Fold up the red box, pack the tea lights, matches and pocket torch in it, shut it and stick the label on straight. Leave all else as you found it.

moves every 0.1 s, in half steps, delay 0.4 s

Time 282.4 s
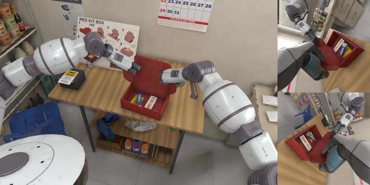C547 R541680437523583551409500541041t522527653i530588655m506588654e600654301 L489680456517583554405499531042t521474653i530411654m505413654e352650397

R482502509464492508500 L520502492468508517500
R482502509467492507500 L519502494469510515500t501496500e561488512
R487500507479494505500t500505499e479490536 L514500496481506510500
Lt500496500
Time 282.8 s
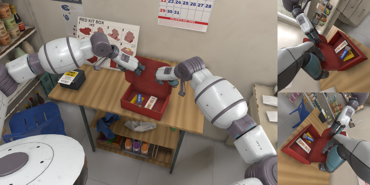C547 R536680437522591536411504545041t522526654i530588655m506588655e597652309 L493680454508590542404495527042t522473653i530411654m506411654e360646399

hold
Lt500496499
hold
Rt500502500i500498500m500498500 Lt500497499m500501500
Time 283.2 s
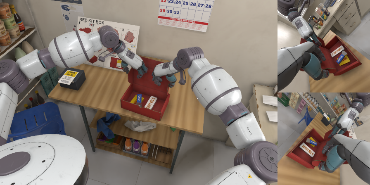C547 R534681438519595525409507541040t522528653i530588655m506588655e593650316 L495681453503595532405493530041t522473654i530411654m506412654e369644401

Rt500501500i500494500m500495500 Lt499499500i500503500m500504500
Rt500501500m500495500 Lt499500500m500504500
R498500499t500501500i500494500m500495500 Li500503500m500504500
Ri500494500m500495500 Li500503500m500504500
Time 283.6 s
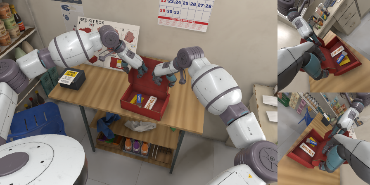C547 R534681438519595525409507541039t521528653i530588655m506588655e593650316 L495681453503595532405493531040t522472653i530411654m506412654e369644401

Ri500494500m500495500 Li500503501m500504501
Ri500494500m500495500 Li500503501m500504501
Ri500494500m500495500 Lt500498500i500505500m500505500
Ri500494500m500495500 Li500507500m500506500
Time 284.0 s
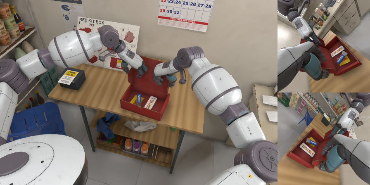C547 R534681437519595525409507541033t521526654i530579655m506580655e593650316 L495681453503595532405493531037t521474653i530416654m506418654e369644401

Ri500494500m500495500 Li500506500m500506500
Ri500494500m500495500 Li500506500m500506500
Ri500494500m500495500 Li500507500m500506500
Rm500494500 Li500506500m500506500
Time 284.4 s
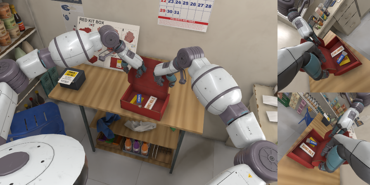C547 R534681437519595525409507541027t521526654i530572655m506575655e593650316 L495681453503595532405493531032t521475654i530421655m506423655e369644401

Ri500497499m500494499 Li500507499m500506499
Rt501509499i500497498m500500499 Li500507499m500505499
Rt501514498i499495498m500500499 Lt500491499i500503499m500501499
Rt501518496i499493497m500499498 Lt501486498i500503498m500501499
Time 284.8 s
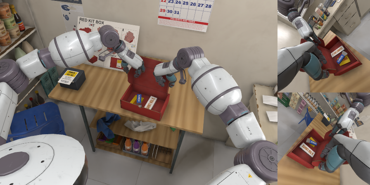C547 R534681437518595525409507541020t521526654i530565655m506568655e593650316 L495681453503595532405493531025t521475654i530429655m506431655e369644401

Rt501515497i499493498 Lt501482496i499505497m500502498
Rt501513497i500494498m500496499 Lt501485497
Lt501488497i500505499m500504499
Ri500494498 Lt500491498
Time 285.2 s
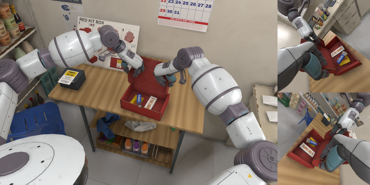C547 R534681437519595525409507541004t522537652i529558652m506565653e593650316 L495681453503595532405493531012t522468653i530436653m506435654e369644401

Rt501511498i500493498m500498500 Lt500491498i500505499m500503500
Rt501512498m500498500 Lt500490498m500502500
Rt501513497m500498500 Lt500489498i500506499m500503500
Rt501514497m500498500
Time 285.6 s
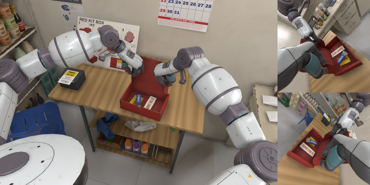C547 R534681437518595525409507541001t522538652i530558653m506562652e593650316 L495681453503595532405493531001t523461652i530439652m506439652e369644401

Rt501514496 Lt500488497i499507498m500503500
Lt500486497i499508498
R498502499 L499502497501500498500
R495508484514500494500 L492510485514500494500
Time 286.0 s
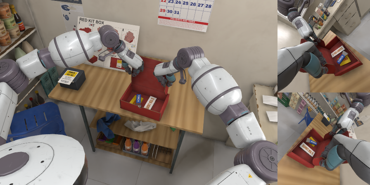C547 R534681437519595525409507541000t522538653i530557653m506560652e593650316 L495681453503595532405493531000t523461653i530440653m506442652e369644401

R490516468529500488500 L485520472528500490500
R487522457535500485500 L481524463536502487500
R486526459537498486500 L483528464537502486500
R486528463537498486500 L484532467537500486500
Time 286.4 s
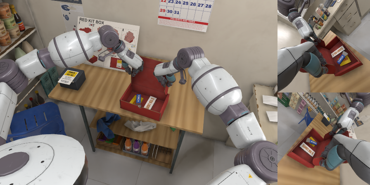C547 R534682436521593531409507542000t522538653i530557653m506559652e594650314 L494681451505592538405493530000t522461653i530441654m506443653e366644400

R486532466536498487500e528518434 L486536467537500486500
R487534468537498486500 L486538470537502486500
R487536468537500486500 L488540471537502486500
R487538473537500486500 L491542475535502485500
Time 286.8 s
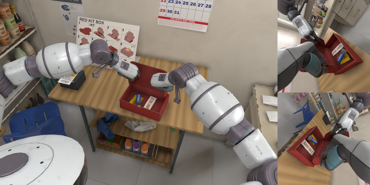C547 R531686428531578554410505543000t521538653i530557653m506559652e601655300 L490686444514578561404495528000t522461653i530441654m506443653e350648397

R489540474537498486500 L492544477537500486500
R490542477535498485500 L492546480537500486500
R491544479535500485500 L494548481538500484500
R491544484537500486500 L495548484538500484500
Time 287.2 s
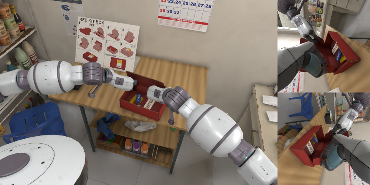C547 R530691424537561570411503545000t521539653i530557653m506559653e605661289 L488691439521561576404498528000t522461653i530441654m506443653e340659393

R492544485537500486500 L494546486536500487500
R496528491523500490500t503513497 L498530492524500493500t502486496
R497512496 L499514497511500497500
hold
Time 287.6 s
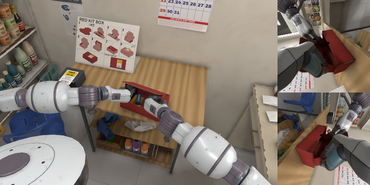C547 R528698420542537583411501545000t521539653i530557653m506559653e606674281 L487699436527536589404502528000t522461653i530441654m506443653e334679387

hold
R502502501500500500500t502510497i499495498
Rt501503499i500498499
Rt500499500i500501500
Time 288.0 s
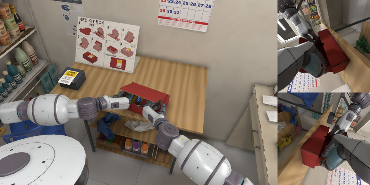C547 R527701419543526586411501545000t522538653i530557653m506559653e605680278 L486702435528526592404503528000t522461653i530441654m506443653e333688384

Rm500501500 Li499508497m500500501
Ri500503501m500502500 Lt501488496i500506497
Rt501501499 Lt501490497i500505498m500499500
Rt501499499i501510503m500504500 Lt502490497m500500499
